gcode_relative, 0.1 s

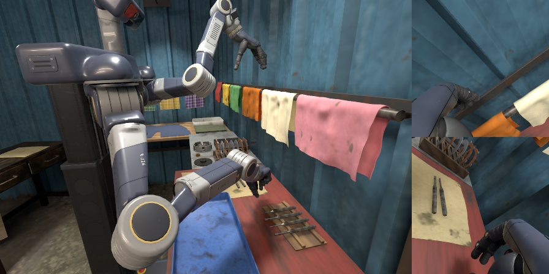R 481 -108 888, 27 12 -95, 50 83 25, 19, tips 15 30 125, 24 63 125, 6 64 125, -10 40 66, -21 39 59. L 521 115 1324, 0 0 -100, -100 0 0, 96, tips 15 12 123, 21 -106 124, 4 -106 125, -13 -107 122, -28 -104 102. Base. Camera 244 -713 1290, 9 95 -29, 99 -11 -5

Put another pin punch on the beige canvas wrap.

T1 G91 G1 X3.9 Y-12.0 Z-0.1 A-0.1 B-0.3 C3.0 S18.2
